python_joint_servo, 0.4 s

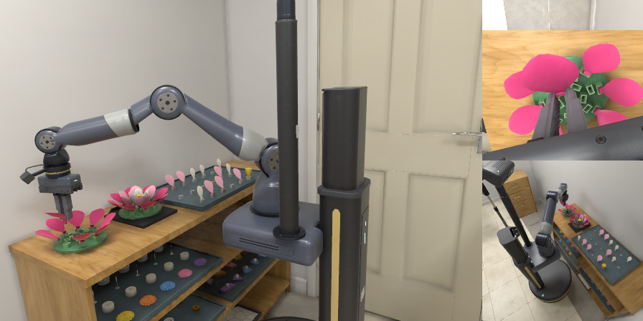R joints -42 63 37 0 81 -64, 531 430 112, -1 0 -100, 96 28 -1, 11. Torso joints 478. Base. Camera -411 939 468, 52 -82 -22, -85 -53 -4
arm.servo_j([-0.737, 1.101, 0.641, 0.003, 1.405, -1.123])
arm.gripper.move(0.011)
torso.move(0.478)
base.move(0.000, 0.000, 0.000)

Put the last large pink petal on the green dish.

arm.servo_j([-0.742, 1.120, 0.622, 0.007, 1.402, -1.146])
arm.gripper.move(0.008)
